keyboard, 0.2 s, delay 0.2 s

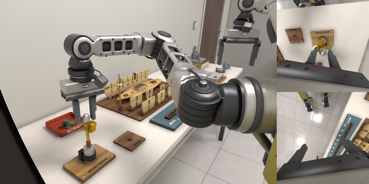R 377 172 746, 0 100 0, -100 0 9, 110. L -153 292 515, 0 100 0, -81 0 -59, 34. Base. Camera 1265, 1 38 93, 100 -1 0

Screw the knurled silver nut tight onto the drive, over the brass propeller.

L> q19
